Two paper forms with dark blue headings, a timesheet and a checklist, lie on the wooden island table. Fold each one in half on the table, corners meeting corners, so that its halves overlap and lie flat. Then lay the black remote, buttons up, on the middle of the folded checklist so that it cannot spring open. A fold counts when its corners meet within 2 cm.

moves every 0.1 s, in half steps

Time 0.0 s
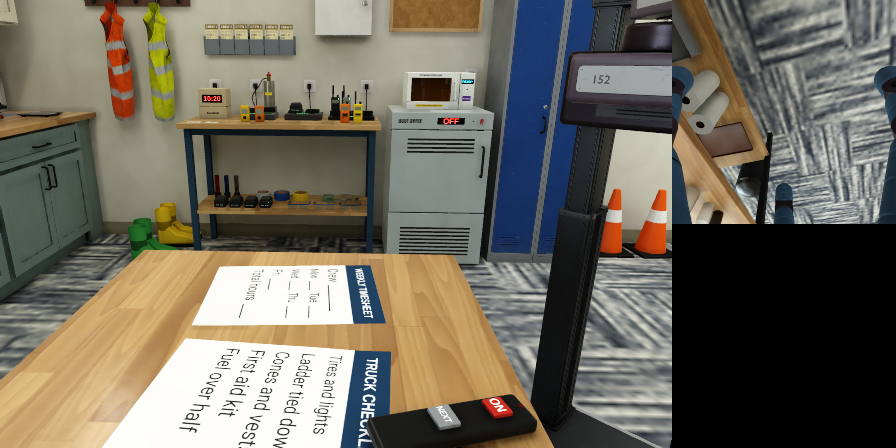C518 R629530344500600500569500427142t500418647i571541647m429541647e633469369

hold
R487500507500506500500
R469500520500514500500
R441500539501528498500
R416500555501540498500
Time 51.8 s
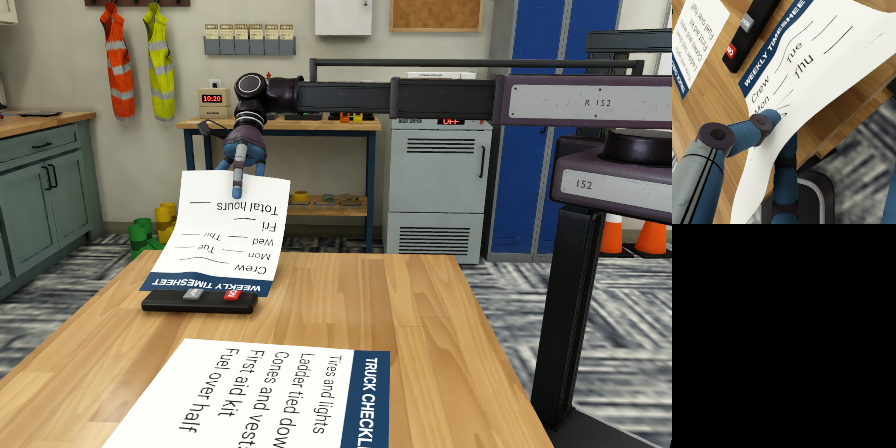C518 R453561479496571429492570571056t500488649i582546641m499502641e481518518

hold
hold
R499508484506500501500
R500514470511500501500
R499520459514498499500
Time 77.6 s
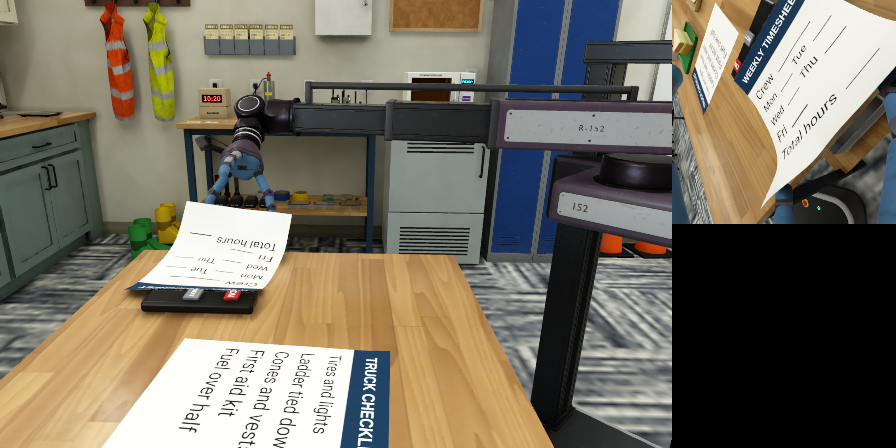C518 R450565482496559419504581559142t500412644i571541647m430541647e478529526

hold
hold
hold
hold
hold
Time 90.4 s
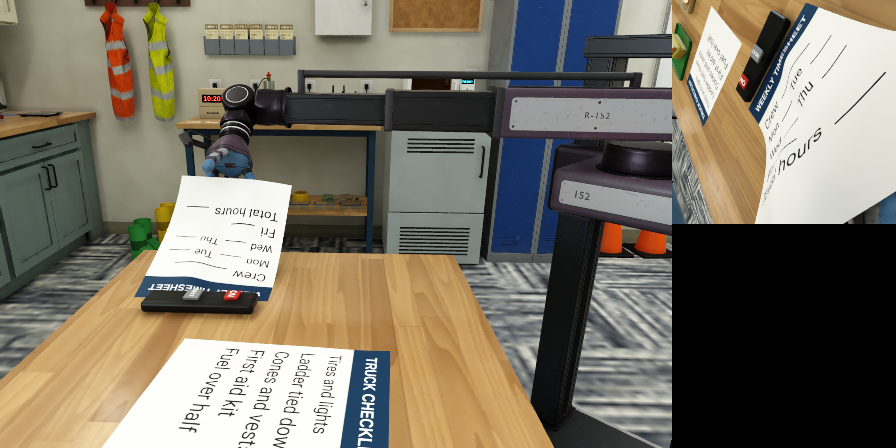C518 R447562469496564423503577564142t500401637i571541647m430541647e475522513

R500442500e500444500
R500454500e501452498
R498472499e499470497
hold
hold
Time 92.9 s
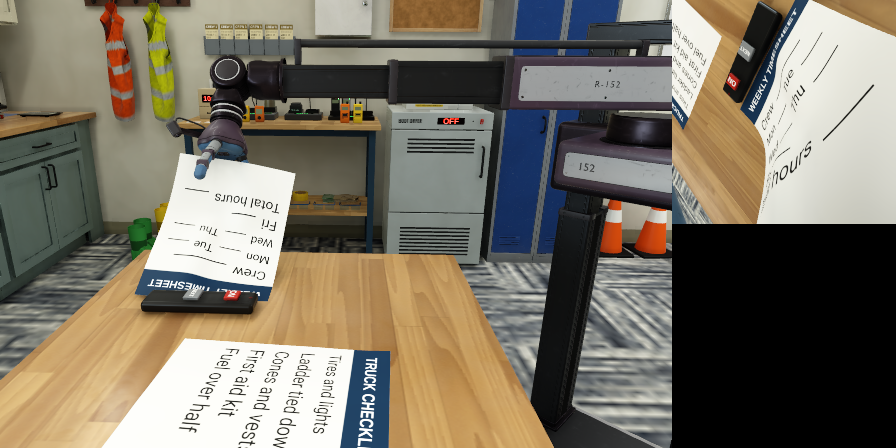C518 R447559462497581441504559580142t500401637i571541647m430541647e474510497

hold
hold
R499506497507500499500
R498516495514500499500
R497526492523500499500
R498532490530502498500
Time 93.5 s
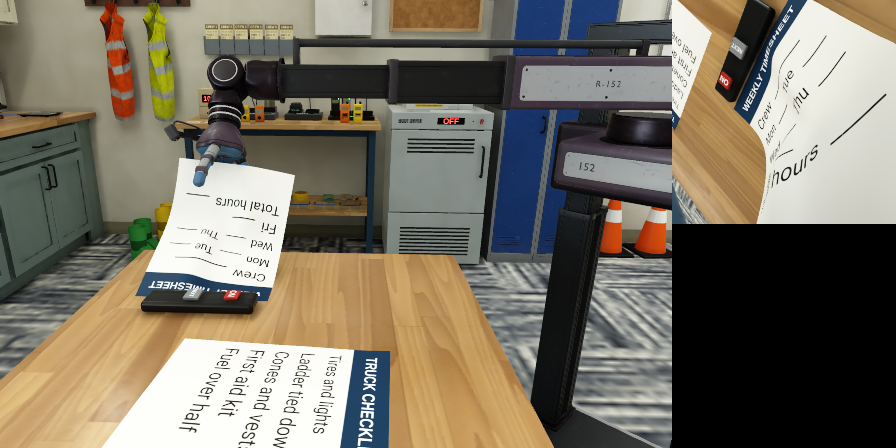C518 R447562461497585447504553584142t500401637i571541647m430541647e474510493

R498534490535502498500
R499532488537500499500
R499528488537500499500
R500524487537500499500
R499520488537500499500
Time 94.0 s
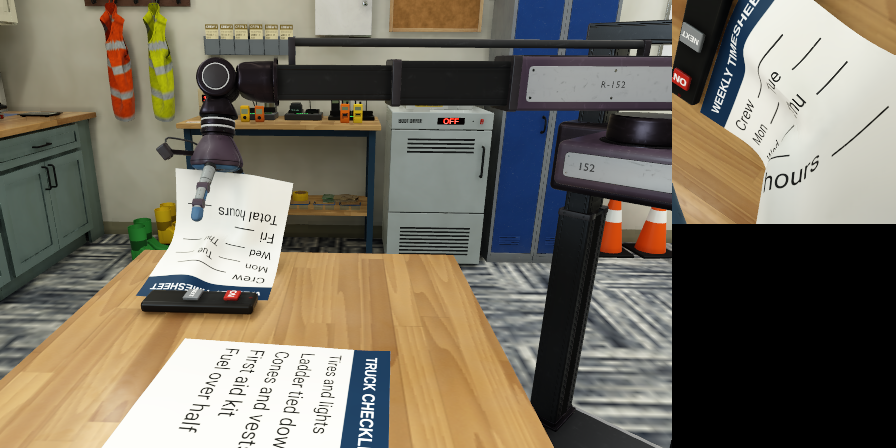C518 R447569459498596471506529596142t500401637i571541647m430541647e473510479

R500516487535500498500
R498510490530500498500
R499506493523500499500
hold
R499500497506500501500
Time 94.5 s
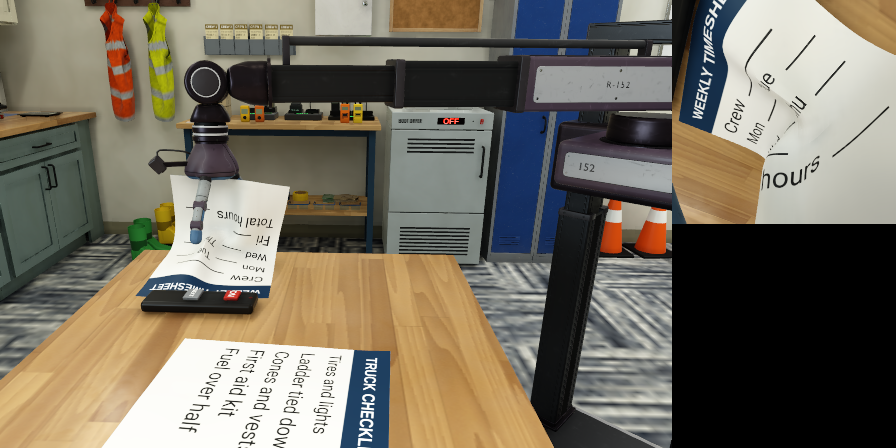C518 R447571458500600492506508600142t500401637i571541647m430541647e472510466

R500500500
hold
hold
R503498542491500500500
R504496583485500499500
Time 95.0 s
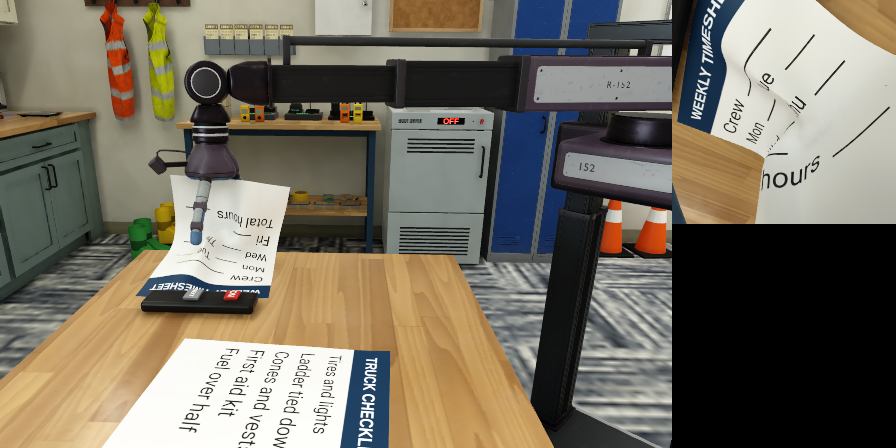C518 R447571459499600492506508600142t500401637i571541647m430541647e472510467

R505496616
R505498618496500500500
R506502616507500499500
R505502611514500499500
R505502577
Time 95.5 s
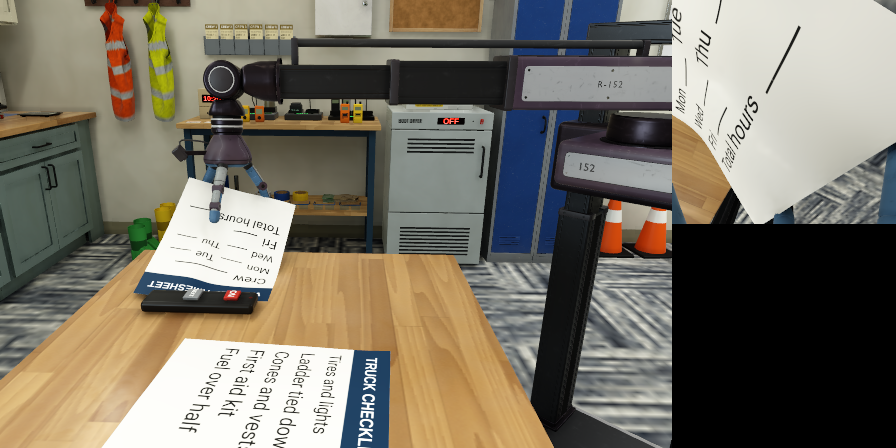C518 R448571485500599490506510599142t500401637i571541647m430541647e473510491

R501502537507500499500
R500500509
hold
R500500500
hold
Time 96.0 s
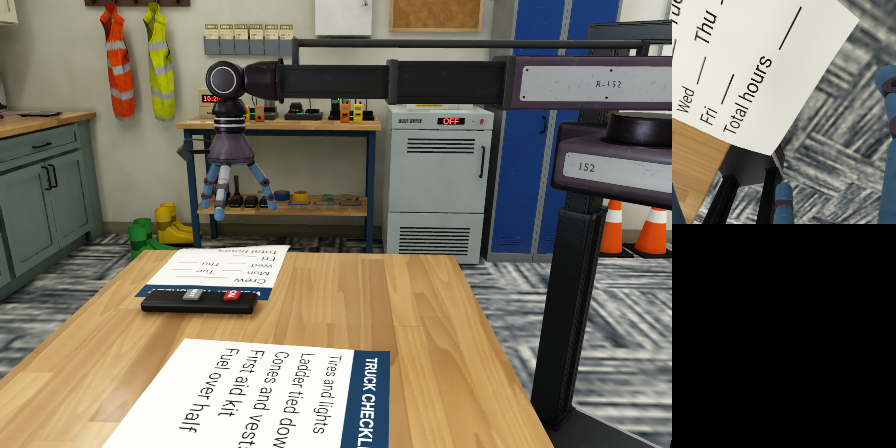C518 R449571490500600493506507600142t500401637i571541647m430541647e473510494

hold
hold
R500500479t500521510i496498500m503498500
R499500454502500501500t500527510i491495500m508495500
R500500419t500525507i490495499m509495499
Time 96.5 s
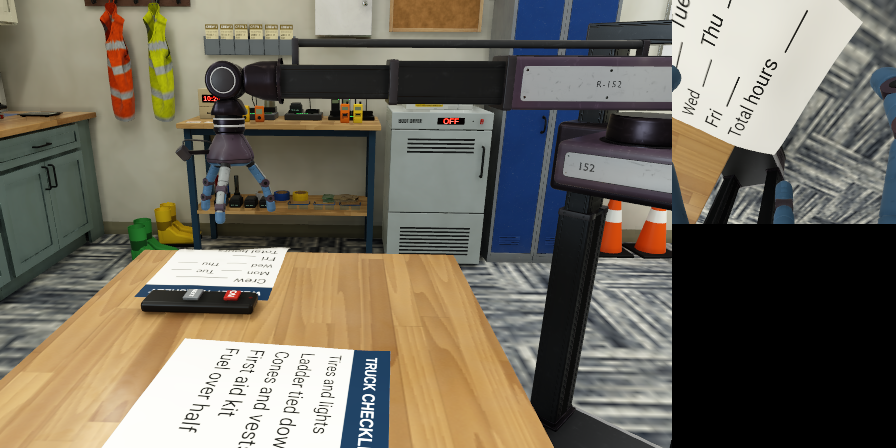C518 R449571487500600493506507600142t500418645i567538647m433538648e474510491

R501500396504498500500t500513502i491495499m508495499
R501500383t500506500i491495499m508495499
R501500378504498500500t500504500i491495500m509495500
R502500377t500504500i495497500m504498500
R502500377504500500500t500506500i496498500m504498500
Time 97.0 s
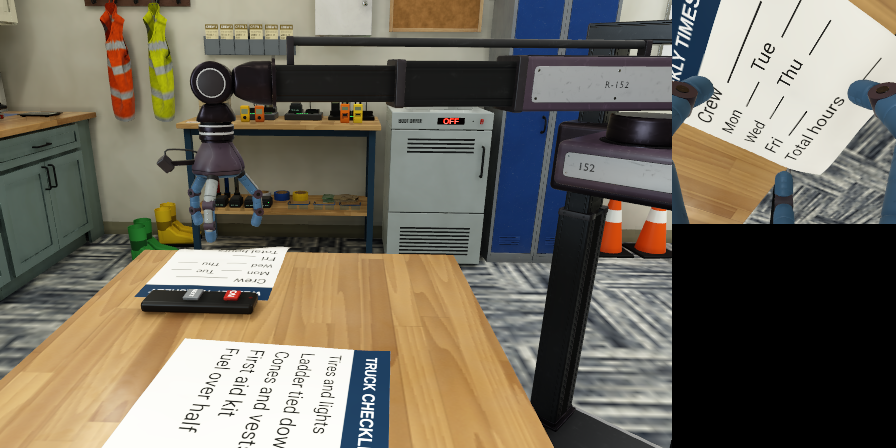C518 R448571462500600496505504600111t500433647i553531646m446531647e473510467

R502500377t500508500
R500500376504500500500t500503500i489494500m510494500
R499500377t500499500i499499500m501499500
R500500380504498502500t500502500
R501500399m497502500
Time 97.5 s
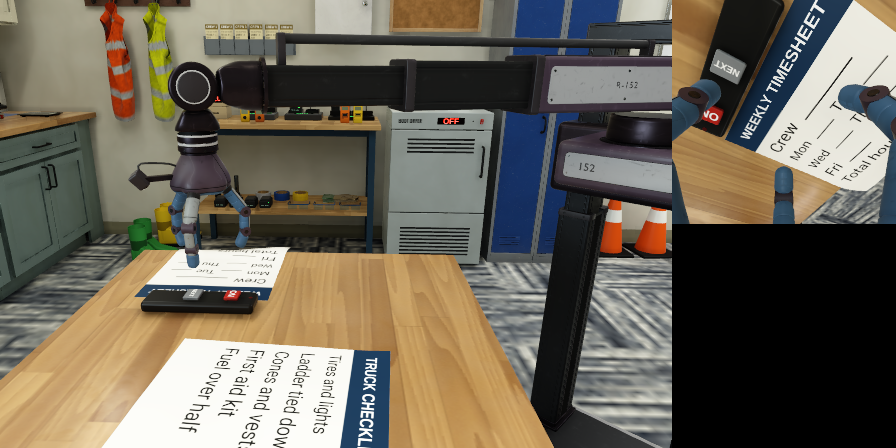C518 R448571435500600499505501600101t500438647i549528646m450528647e472510442

R503500422t500503500
R501500455500500500500i501501500
hold
hold
hold
hold
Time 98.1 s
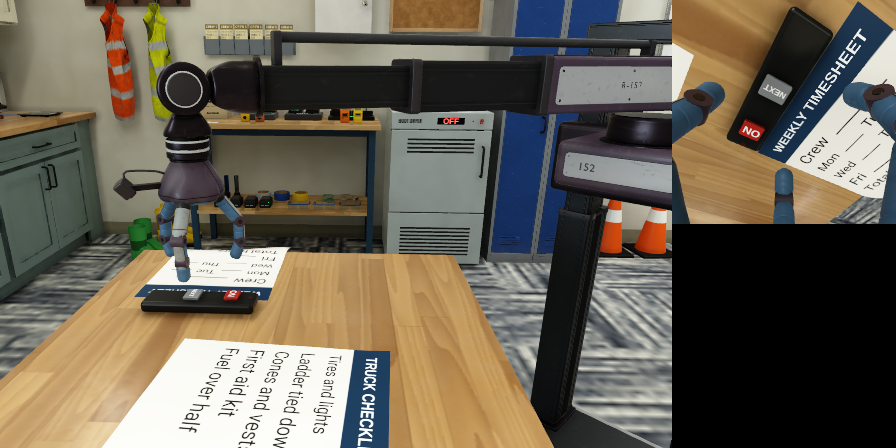C518 R448571424499600500504500600101t500441647i551529646m449529647e472510432

R500510500e498510499
R500526500e498526499
R500546500e498542499
R500560500e498552499
R500566500e498554499
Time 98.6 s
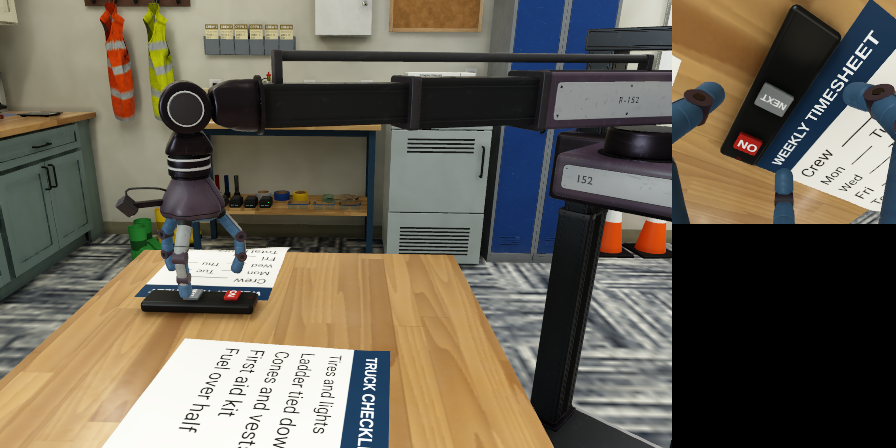C518 R448579424499600500504500600101t500441647i551529646m449529647e472516432

R500564500e498554499
R500556500e498554499
R500538500e498538499
hold
hold
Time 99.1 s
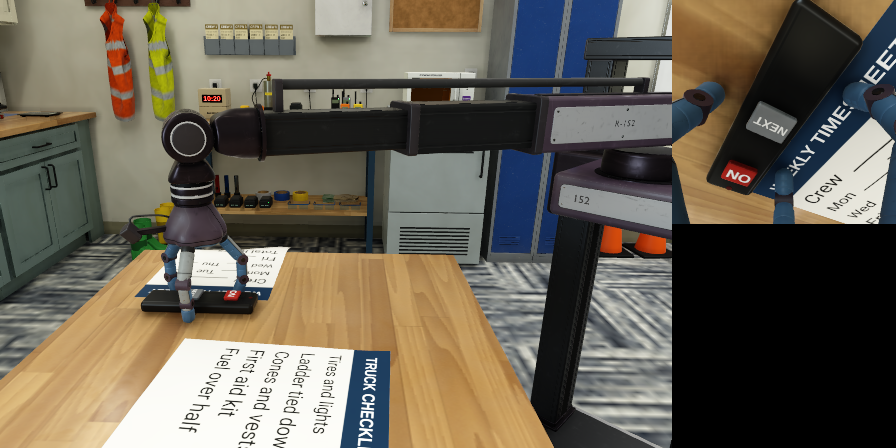C518 R448587424500600500504500600101t500441647i551529646m450529646e472526432

R498500499500500500500
hold
Rm499500500
Rt500501500i499499500m501499500
Rt500505500i495497500m504497500
hold
Ri495497500m505498500
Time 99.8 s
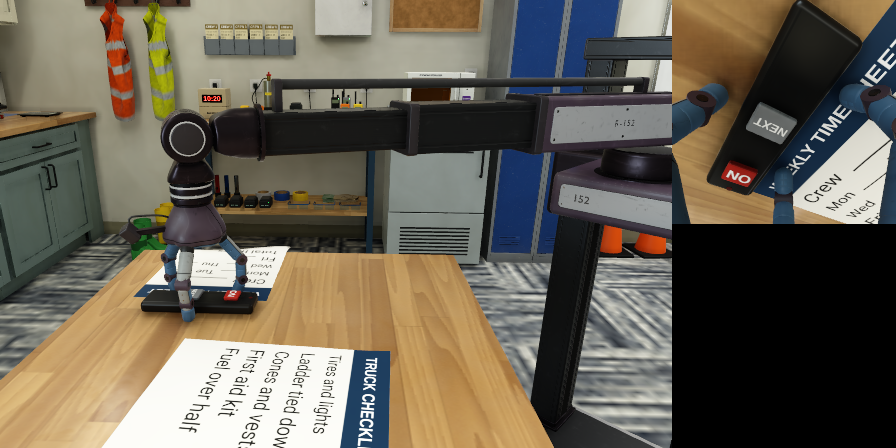C518 R448587424500600500504500600095t500445647i547527646m451528646e472526432

Rt500502500i495497500m505498500
Ri495497500m505498500
Rt500502500i496497500m505497500
Rt500503500i496497500m504497500
R500500500t500504500i496498500m504497500
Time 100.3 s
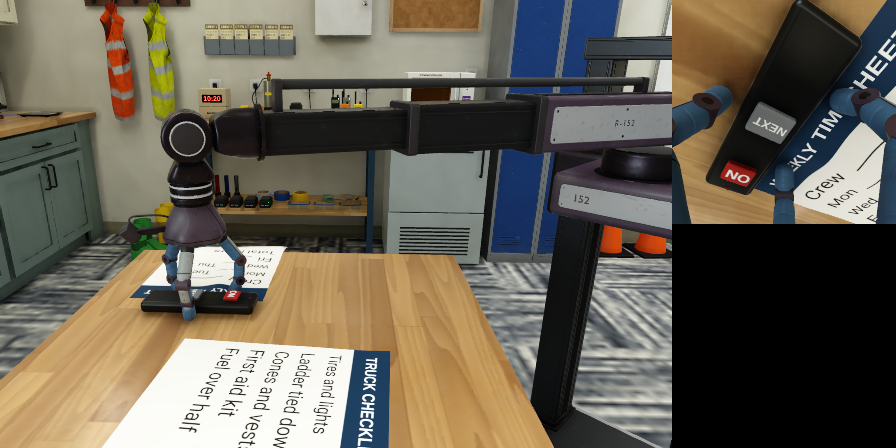C518 R448587424500600500504500600084t500448647i542524646m456525646e472526432

Rt500504500i496498500m504497500
Rt500505500i496498500m504497500
Rt500505500i496498500m504497500
Rt500505500i496498500m504498500
Rt500499500i496498500m504498500
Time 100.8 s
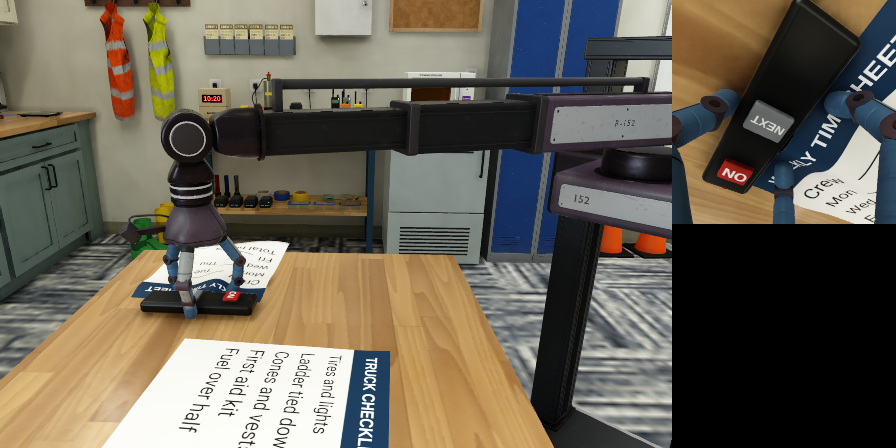C518 R448587424500600500504500600076t500453647i538522647m459523646e472526432

Ri496497500m504497500
Ri496497500m504497500
Ri496497500m504497500
Ri496497500m504497500
Ri496497500m504497500
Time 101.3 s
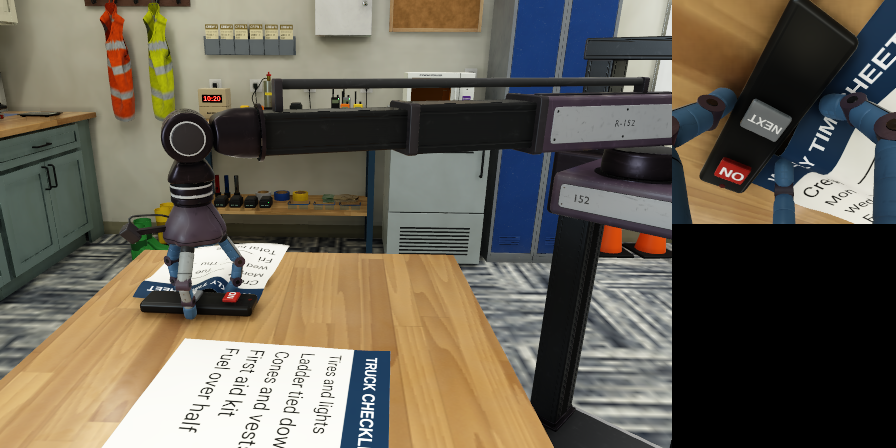C518 R448587424500600500504500600072t500450647i534520647m462522647e472526432

Ri495497500m504497500
Rm504497500
Rt500500499i495497500m504497500
Ri495497500m504497500
Rm504497500
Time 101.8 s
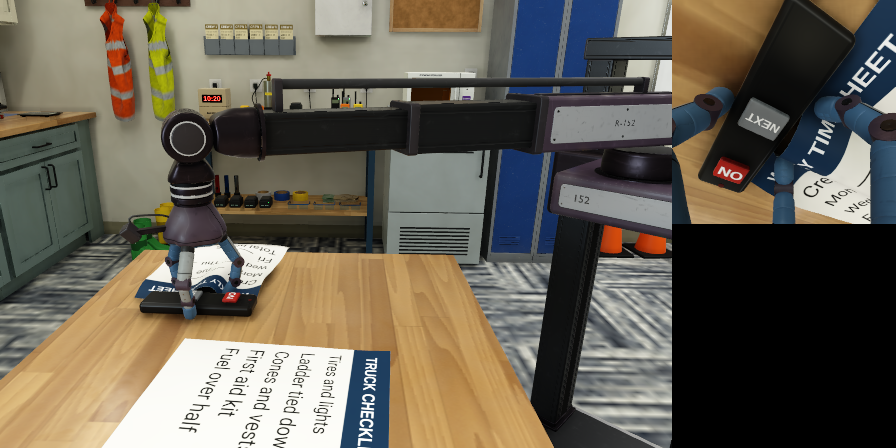C518 R448587424500600501504499600069t500449646i530518647m465520647e472526432

Rt500501500i495497500m504497500
Ri495497500m504497500
Rm505497500
Rt500501501i495497500
Ri499499500
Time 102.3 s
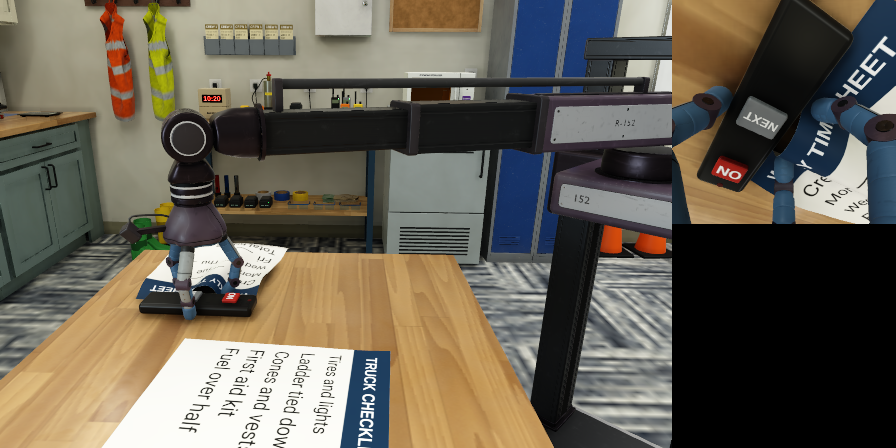C518 R448587424500600501504499600067t500447647i528517647m467519647e472526432

Rt500501500m505497500
Rt500500499
Rt500501499i497498499m502499499
Rt500507500i490494497m509495498
Rt500514499i482490493m516490494
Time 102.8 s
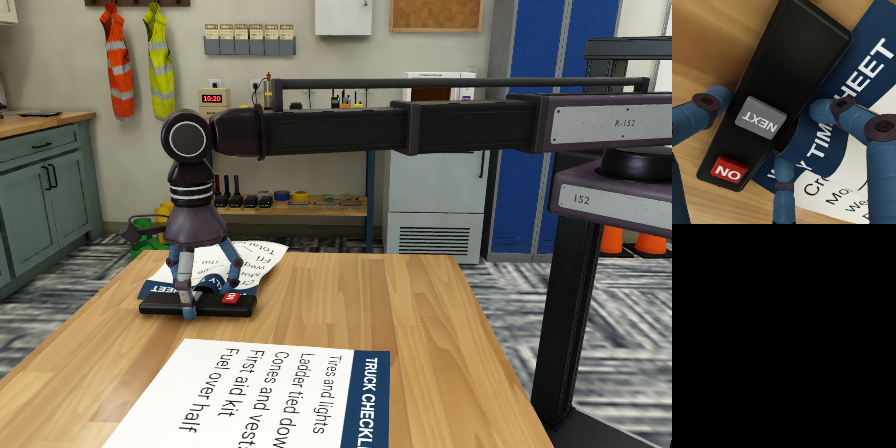C518 R448587424500600501504499600062t500448646i525515646m469518646e472526432

Rt500521497i477486489m523486491
Rt500520497i480488491m520488492
Rt500520496i484487492m514491494
Ri487487493m511492496
Rt500521496i488487493
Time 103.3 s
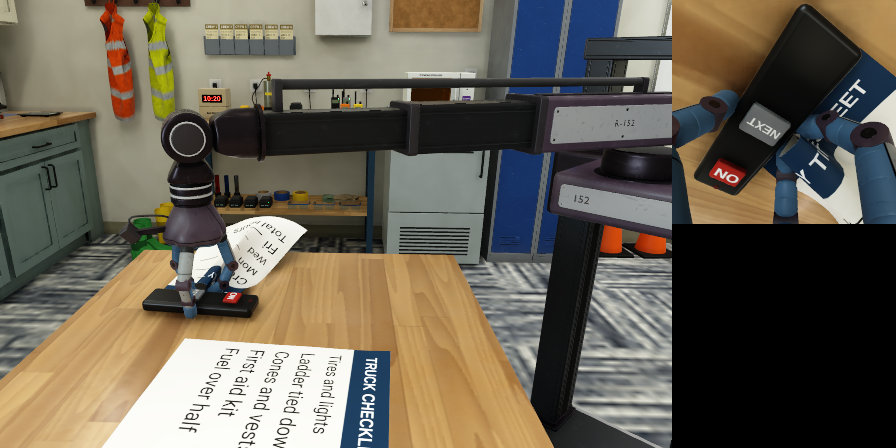C518 R448587424500600500504500600039t500453646i511513643m486511642e472526432

hold
Rt500522496i487486492m510491495
hold
hold
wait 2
R500494500e500494500
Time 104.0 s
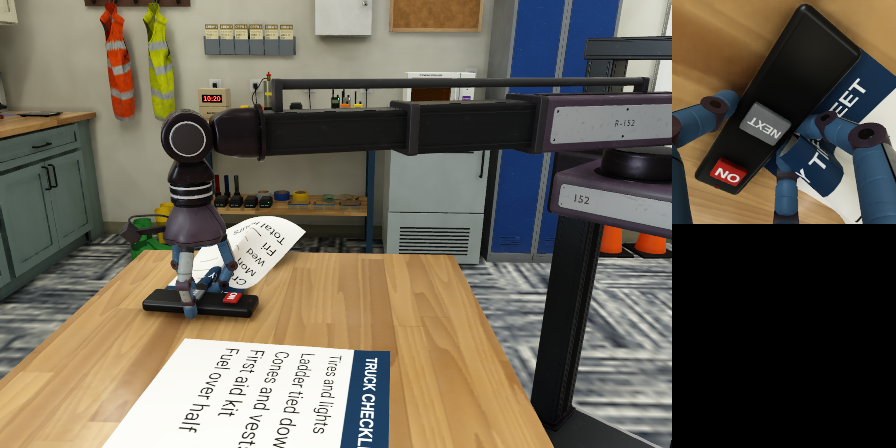C518 R448587424500600500504500600038t500454647i511513644m486511642e472526432

R500480500e500480500
R500466500e500466500
R500462500e500462500
R500470500e500472500
hold
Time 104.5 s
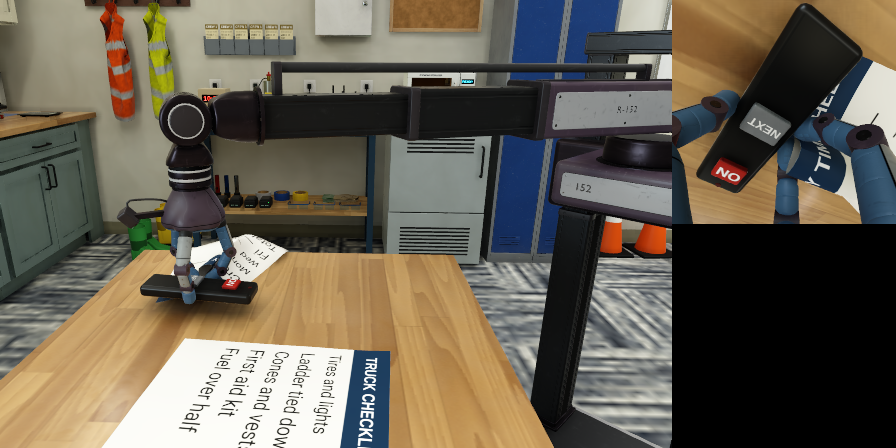C518 R448581424500600500504500600036t500454647i508513643m487511642e472520432

R500496500
hold
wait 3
R500500543
R501500584
R499500617
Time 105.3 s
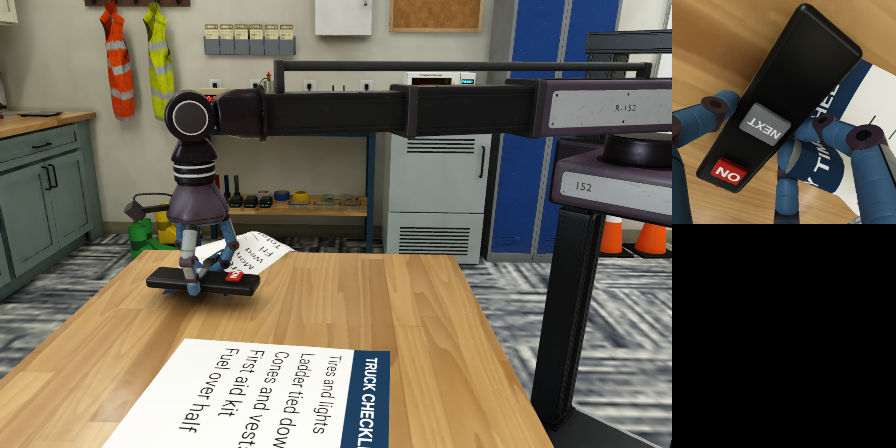C518 R448581433500600500504500600036t500454647i508513643m488511642e472519437

R499500622
R499500622
R500500615
R500500581500502500500
hold
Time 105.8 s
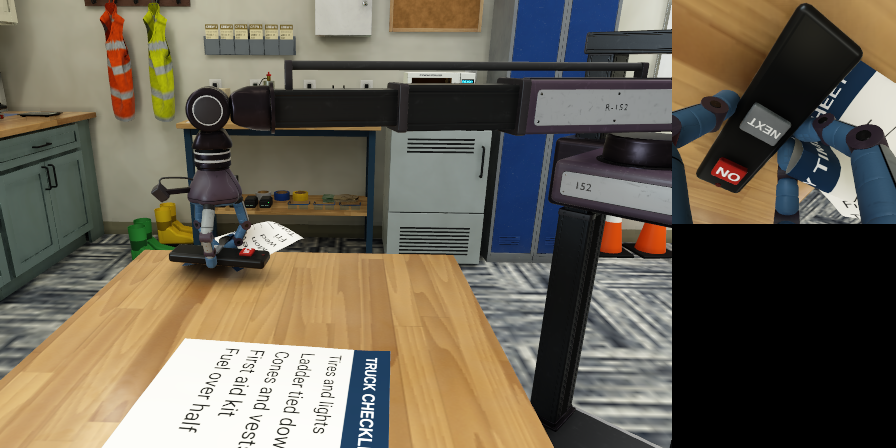C518 R448581457500600500505500600036t500454647i508513643m488511642e473519460

hold
R500500500
hold
hold
R500504500
R500516500e500518500
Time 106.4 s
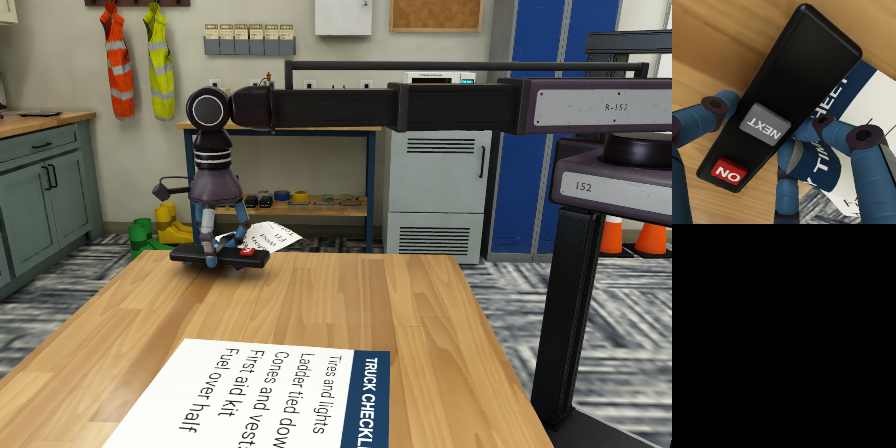C518 R448581457500600500505500600036t500454647i508513643m488511642e473519461

R500530500e500532500
R500536500e500538500
R500528500e500530500
hold
hold
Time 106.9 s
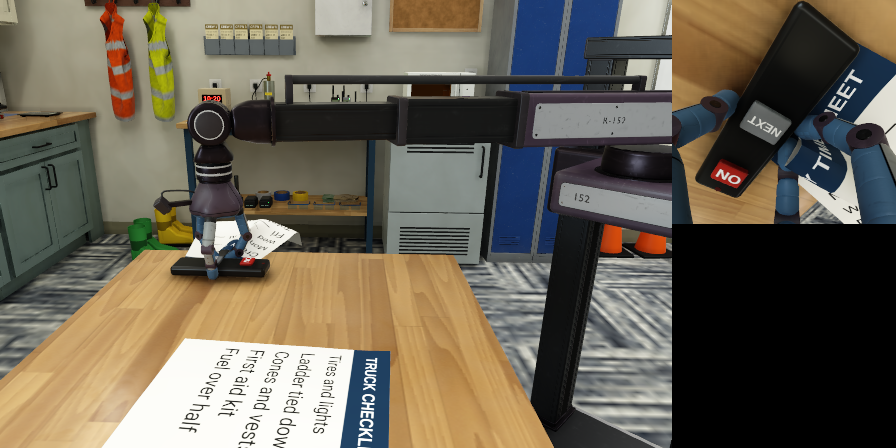C518 R448586457500600500505500600036t500453647i510512644m489511641e473525461

hold
Rt500523495i487488491m508491496
Rt500519496i493492494m503495498
Rt500509499i511503502m487504504
R500502500t500498500i528512503m472513505
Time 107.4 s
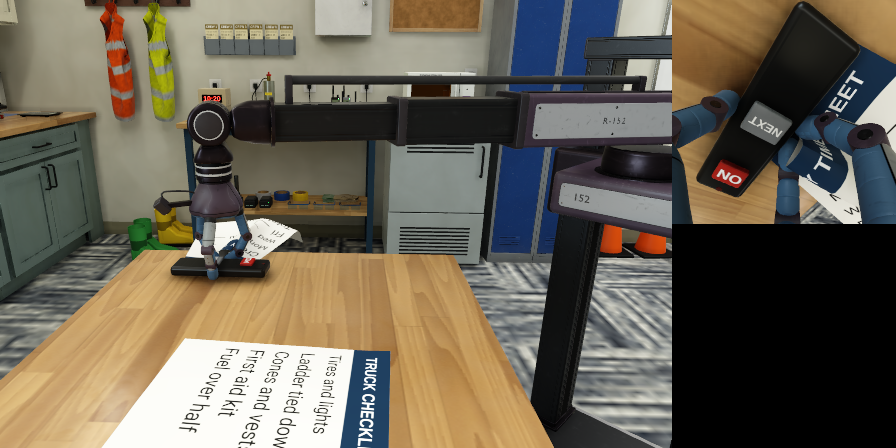C518 R448587457500600500505500600038t500454647i510514643m487513642e473525461

Rt500495500i533514503m469514504
Rt500493500i531513500m472512501
Rt500496500i516505500m482507500
Rt500499500i505500500m495501500
Rm502498500
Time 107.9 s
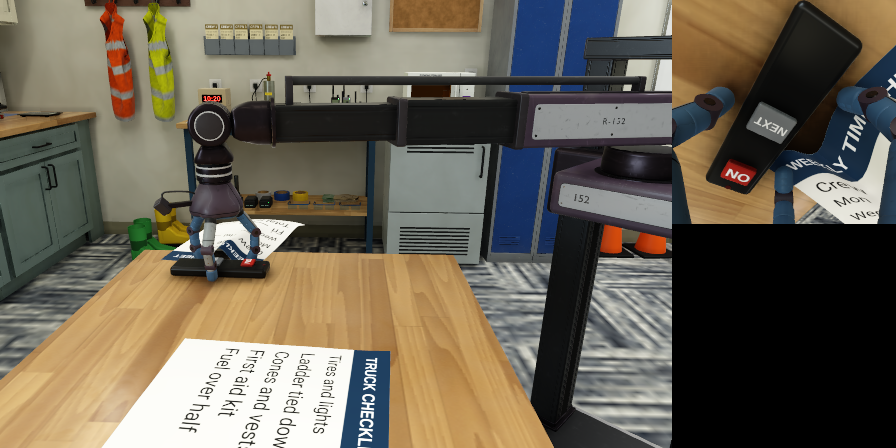C518 R448587457500600500505500600091t500449647i546527646m452527646e473525461

Ri498498500
hold
hold
hold
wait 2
R500492500e500492500
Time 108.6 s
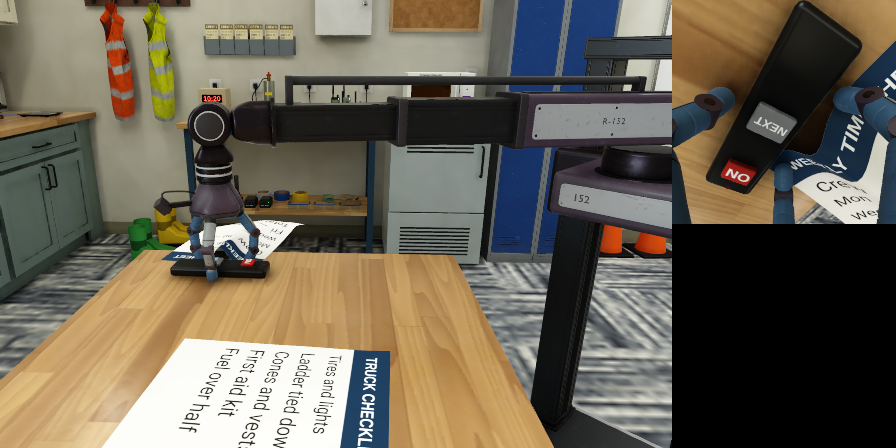C518 R448587457500600500505500600086t500449647i544526646m456525646e473525461

R500478500e500478500
R500460500e500462500
R500448500e500450500
R500450500e500450500
R500464500e500464500
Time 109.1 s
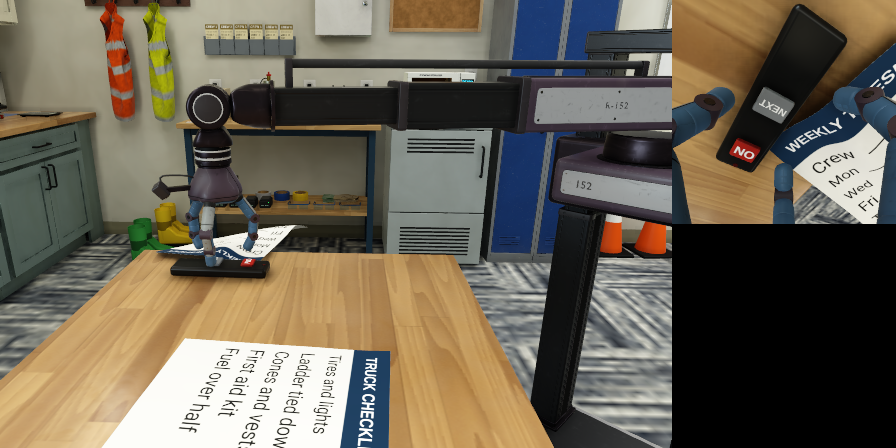C518 R448579457500600500505500600086t500449647i544525646m456525646e473517461

hold
hold
hold
hold
hold
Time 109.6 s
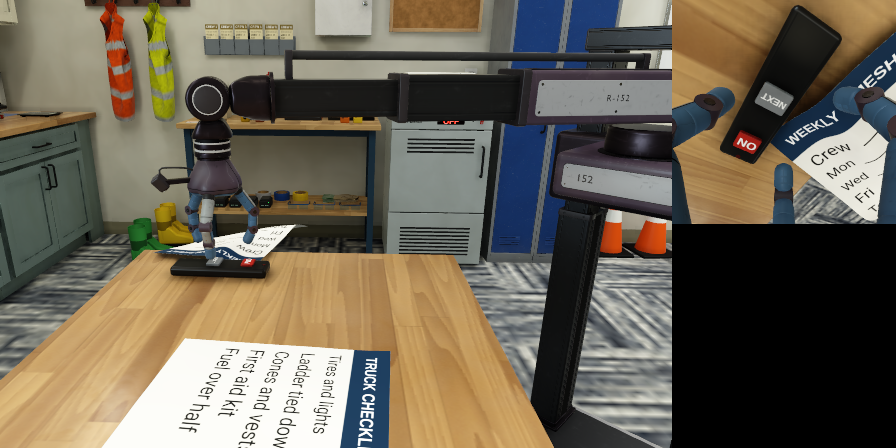C518 R448577457500600500505500600086t500449647i544525646m456525646e473515461

R499500502497500501500
R492498519482508504500
R485494537466518509500
R479486552452526509500
R477478556448528509500
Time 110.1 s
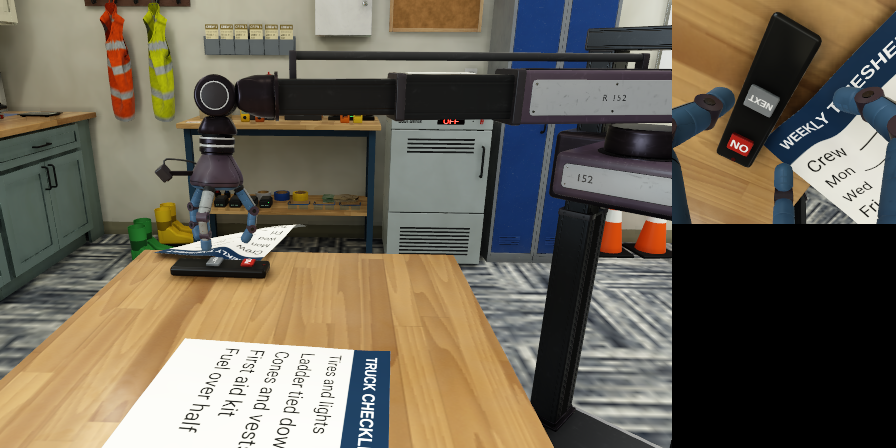C518 R446576461495599484513517598086t500449647i544525646m456525646e474515474

R477468556446528508500
R479464552449526507500
R485470537466518505500
R493484517483510502500
hold
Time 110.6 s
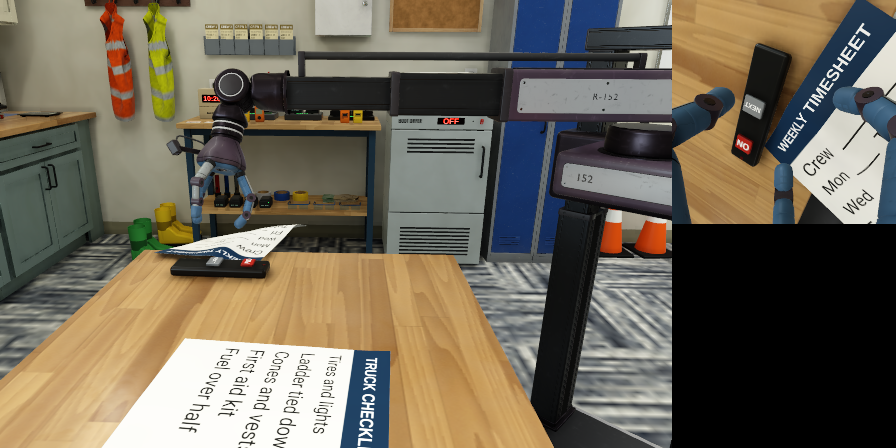C518 R442569470485588456527547584086t500449647i544525646m456525646e476515497

R501500498
hold
R500502500
R500512500e499512502
R500526500e499528502
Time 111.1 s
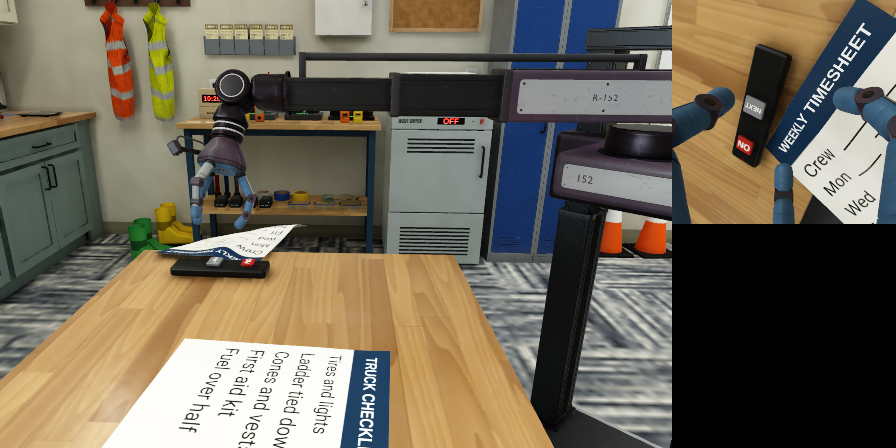C518 R442570470485588455527547584086t500449647i544525646m456525646e476515497

R500546500e496542498
R500560500e497550496
R500566500e497554494
R500564500e497554496
R500552500e501554503
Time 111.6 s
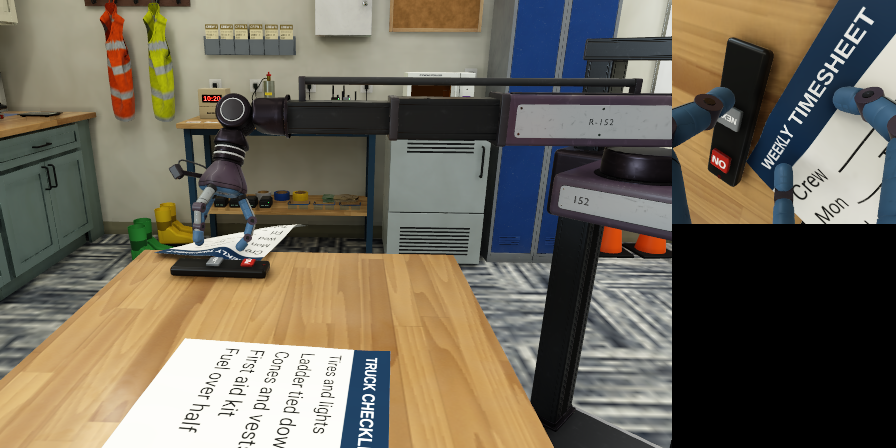C518 R442582470486589457528546584086t500449647i544525646m456525646e476526496

R500534500e500538504
R500516500
hold
Rm500505502
Ri499505502m499506502
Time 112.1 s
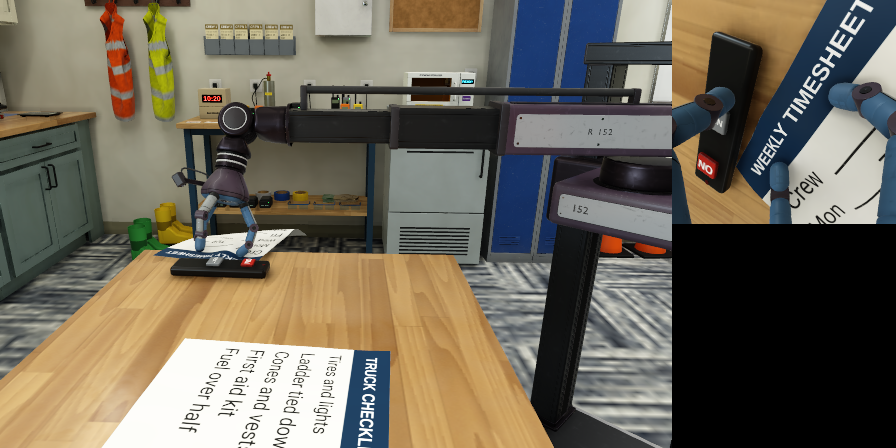C518 R443585471485589456528546584083t500449647i545520645m456520645e476531497

Ri499506502m499507502
Rm499508502
Ri499507502m499509503
Ri499508502
Ri499509502m498511503
R495502493
R495500493i498510502m497513502
Ri498511502m497514502
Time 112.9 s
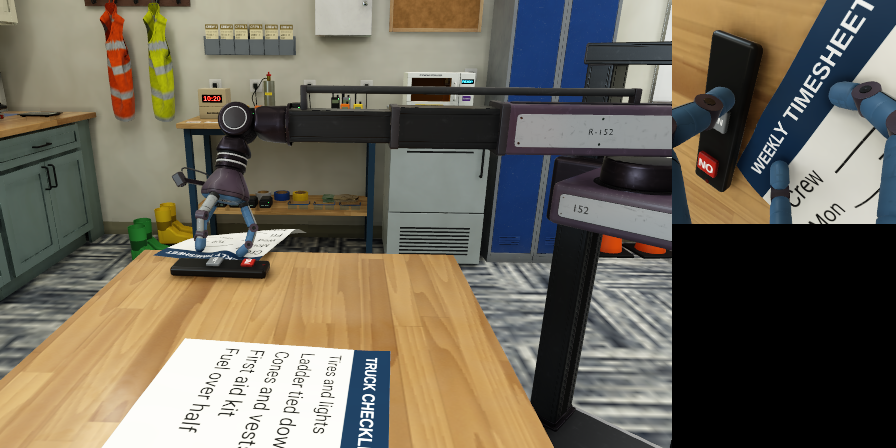C518 R443585471486589456527546584083t500449647i546520646m457520646e476531497

Ri498511502m497515502
Ri497512502m497515502
Ri497512502m497516502
Ri496513501m496516501
Ri496514501m496517501
R496504495497496501500
R496504495497490501500i496515501m496518501
